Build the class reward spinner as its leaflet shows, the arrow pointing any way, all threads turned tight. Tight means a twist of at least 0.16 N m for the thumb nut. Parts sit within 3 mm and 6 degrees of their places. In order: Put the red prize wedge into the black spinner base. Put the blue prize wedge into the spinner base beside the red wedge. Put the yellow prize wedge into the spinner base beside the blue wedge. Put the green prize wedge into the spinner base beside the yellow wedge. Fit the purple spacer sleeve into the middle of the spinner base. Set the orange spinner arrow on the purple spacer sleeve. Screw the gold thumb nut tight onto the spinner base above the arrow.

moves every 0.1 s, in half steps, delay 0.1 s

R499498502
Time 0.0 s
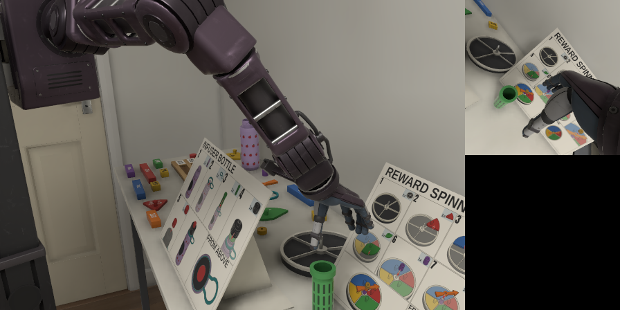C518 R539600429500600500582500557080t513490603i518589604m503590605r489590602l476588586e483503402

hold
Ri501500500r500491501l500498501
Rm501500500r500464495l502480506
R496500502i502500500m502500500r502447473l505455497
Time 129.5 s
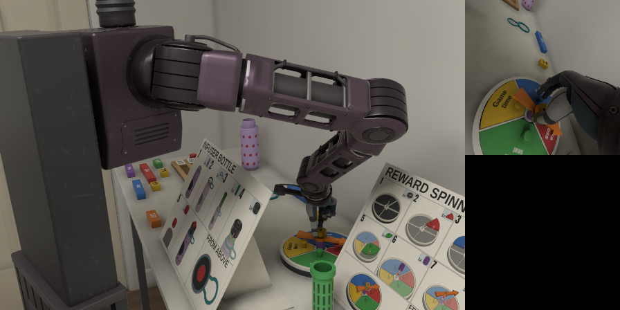C518 R543634502500600500534500594035t508513605i520560606m505560605r491534555l482533550e555547431

R553500453t501502500
R578500473
R563502508m500495499
R508500536
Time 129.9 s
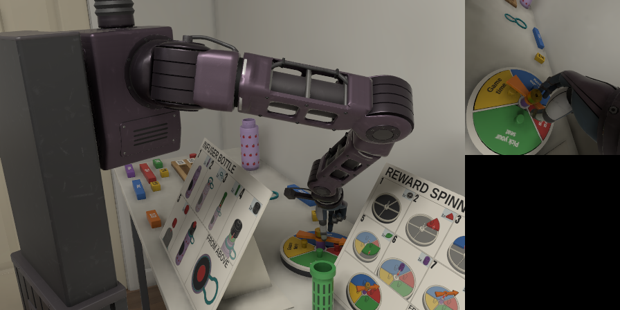C518 R550634496500600501534499594031t513518605i521562606m505561605r491534555l482533550e556545425

R443498551e496512550
R418498528e495518530
R430498491
R488500462t506506499m500501500
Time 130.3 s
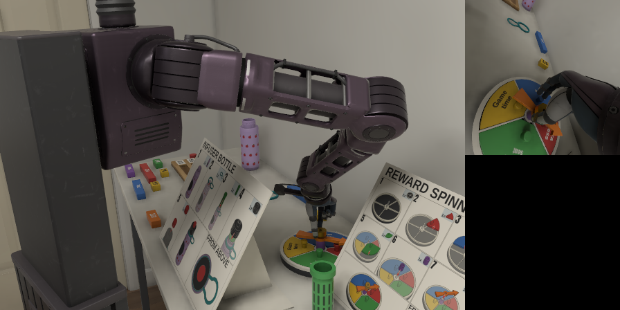C518 R542634502500600500534500594032t510515605i520560606m506560605r491534555l482533550e555546432

R554500452t502502499
R578500473
R566502508t499499500m499495499e503488500
R506500538
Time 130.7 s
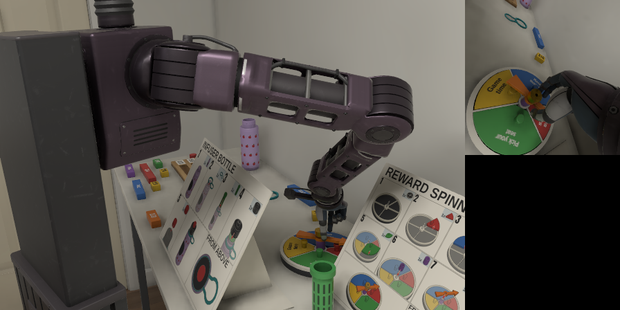C518 R550634496500600501534499594031t513519604i521562606m506562605r491534555l482533550e555545425

R442498550
R416498527
R432498492t506503501
R491500462t505506500
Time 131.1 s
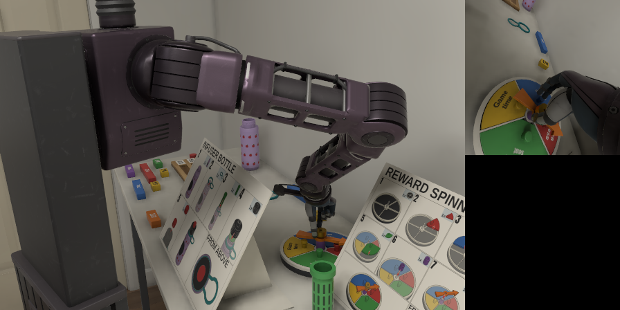C518 R541634502500600500534500594033t510515604i520560606m506560605r491534555l482533550e555548430

R553500450t501502500
R579500472e507470477
R566502508e505480518
R508500539
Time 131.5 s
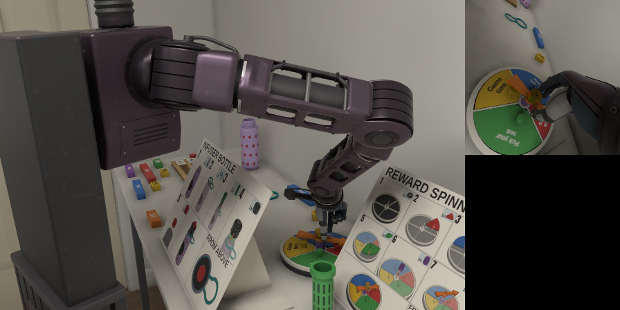C518 R550634495500600501534499594031t513518605i521563606m506561605r491534555l482533550e555546424

R443498551
R416498527
R430498491t506503500
R490498464t506507500
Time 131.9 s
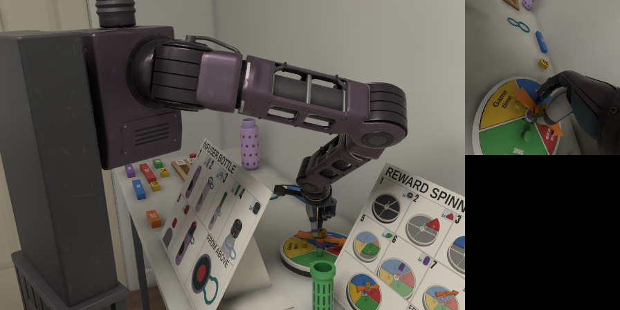C518 R542634502500600500534500594033t510515605i520560606m506560605r491534555l482533550e555548430

R554500452t502502500e506478454
R566500471
R527502503t499499500
R484500521i498495499m499498500
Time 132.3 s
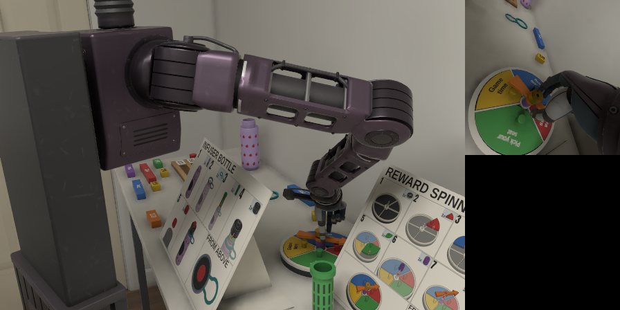C518 R549634495500600501534499594031t513518605i521564606m506561605r491534555l482533550e555546424

R477498520i499497499
hold
Ri500501500
Ri500501500
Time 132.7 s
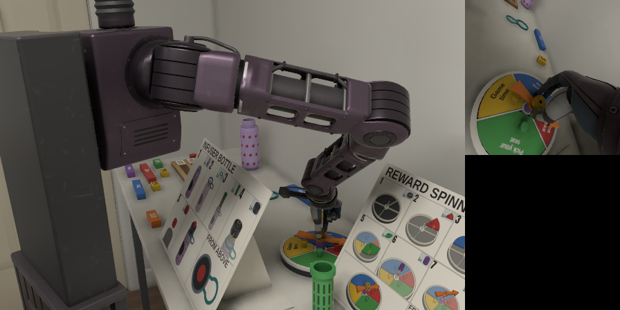C518 R546634498500600501534500594029t512518605i520560605m505560605r491534555l482533550e555547427

hold
R496500502
Rt500505500i500496500m500495500
R496500502
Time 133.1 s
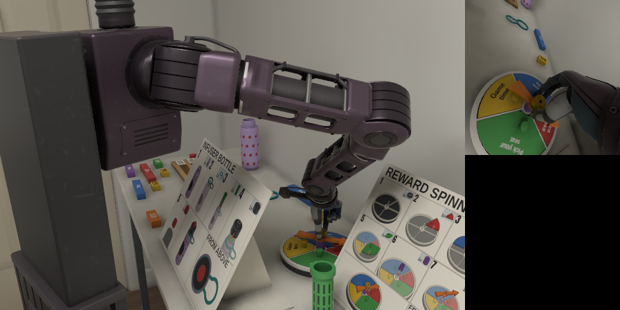C518 R546634498500600501534500594030t512518605i520560605m505560605r491534555l482533550e555547427

Rt500505500i500496500m500495500
Rt500505500i500496500m501500500
Rt500500499i500496501
Rt500502499i500501500m500498499
Rt501511498i500497499m499493498l501500499
Rt502520494i499492497m499489496r500500498l501500498
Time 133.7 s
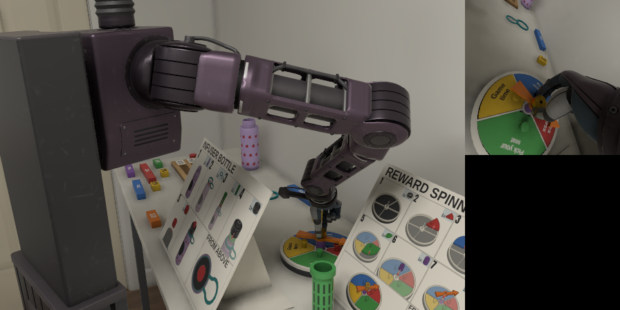C518 R546634498500600501534500594022t512521604i520556606m505557605r491534555l482533550e555547427

R497498500500502500500t503525491i498488496m499487495
R499498501500516500500r500500498l501500498
R499498501500532500500t502524491m500486494r500500498l501500498
R499498501500542500500r500500498
R500498500500544500500t504524491r500500498l500500498e495516509
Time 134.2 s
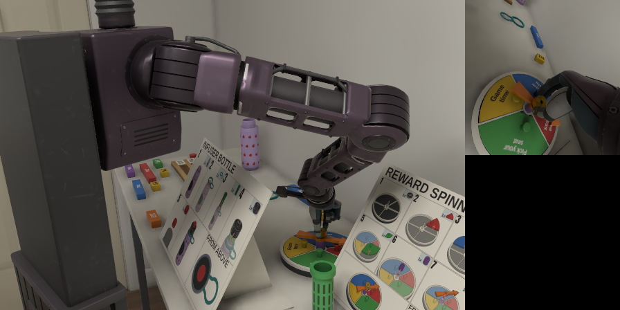C518 R545634498500600501543500590019t511524604i519554605m505556605r492534553l483533548e555549427

R500498500500544500500
R500498500499542499500t507524491r500500498l500500498
R500498500499534499500
R501498499500522500500t509524491r500501498l500501498
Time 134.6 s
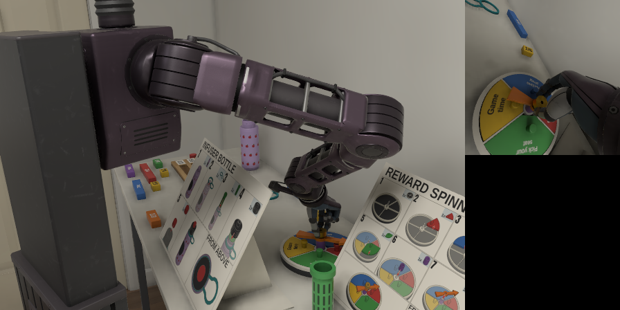C518 R545634499499600500567500574018t508524604i520553605m506557605r492533550l482533546e553553429

R500498497500516500500
R500498497500516500500t510525491m498485494r500501498
R497500500500500500500
Rt511525491r500501499l500501499
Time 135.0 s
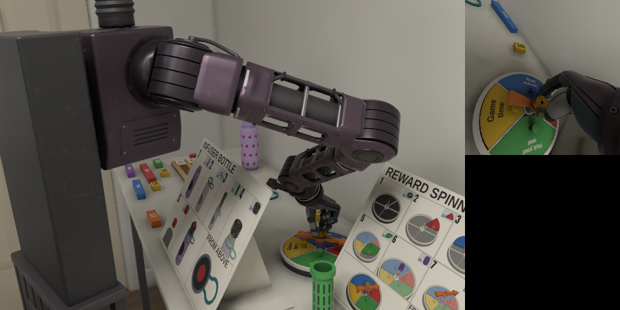C518 R545634499499600501576500565018t508524604i520553605m506557605r492534548l482534544e552555430

R499498499
hold
Rt512525490r500501499l500501500
Rt511523492i499492498m500486495
Rt505510497i499496499m500493498
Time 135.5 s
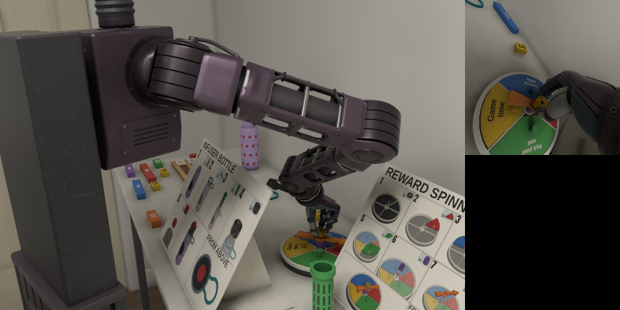C518 R545634499499600501574500567019t511524604i520553605m505557606r492536547l481535543e553555430

Rt499500500i500501500m499500500r500499501l500499500
Rt498497500i500502500m499502500
Rt499496500i500504500m499504500
Rt501494500i500506500m500505499r500500502l500500501
Rt502496500i499507500r500498503l501499504
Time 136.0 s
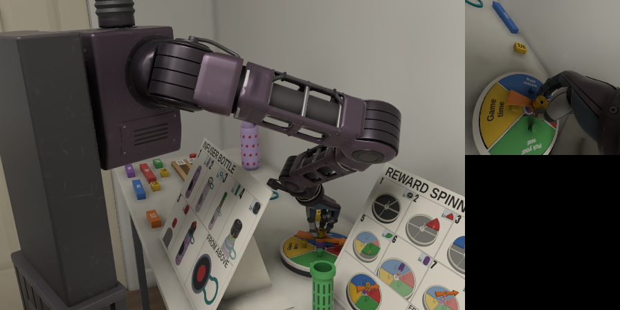C518 R545634499499600501574500567026t509520604i520557605m504561606r492535548l481534543e553555430

Rt503498500i500504500m501500500r500499505l501499504
Ri500501500r500500503
R499492501r500500502
R497480500t501500500r500500502l500500501
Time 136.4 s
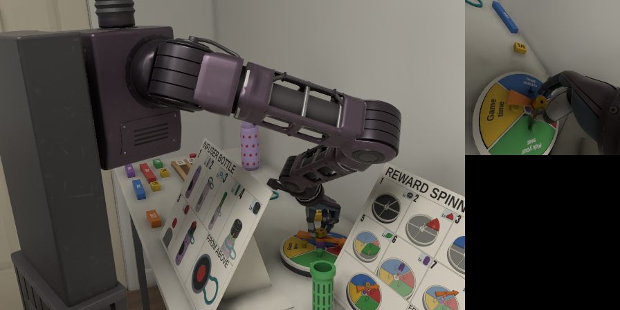C518 R545634499499600501574500567032t512517604i520562605m505562606r492534552l482533547e553555430

R499456501l500500501
R499434501r500500502l500500501e514458491
R497418500l500500501
R497416500r500500501l500500501
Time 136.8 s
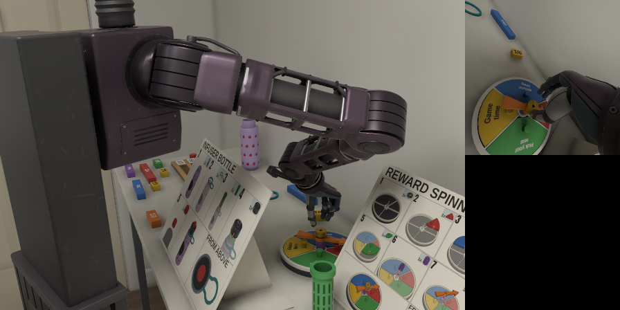C518 R545625499499600501574500567032t512517604i520561605m505562606r492534554l482533548e554550428

R497428500l500500501
R497450500l501500502
R499474501
hold
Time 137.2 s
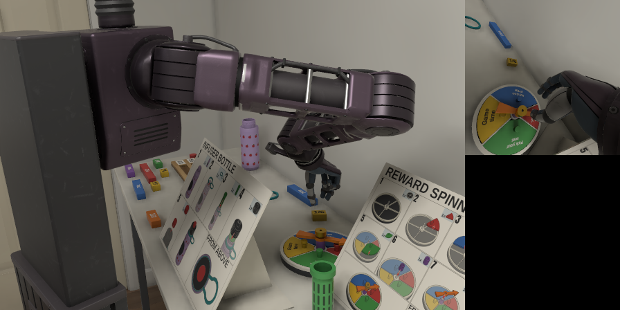C518 R545612499499600501574500567032t512517604i520561605m505562606r492534555l482533550e556543426

hold
R497500500
hold
hold
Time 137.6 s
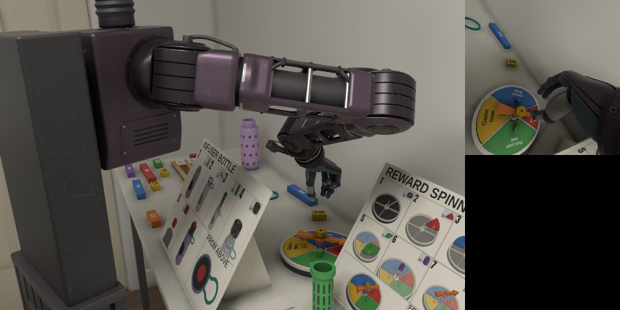C518 R545612499499600501574500567032t512517604i520561605m505562606r492534555l483533550e556542426

hold
hold
hold
hold
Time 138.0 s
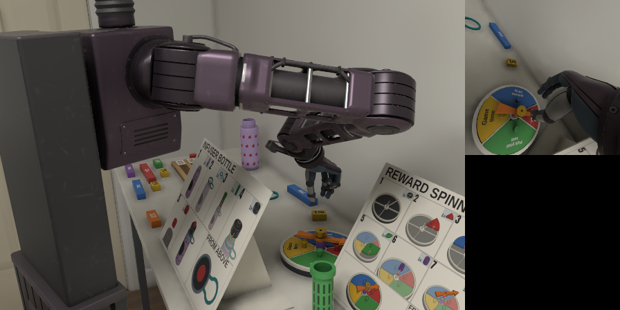C518 R545612499499600501574500567032t512517604i520561605m505562606r492534555l483533550e556542426

done
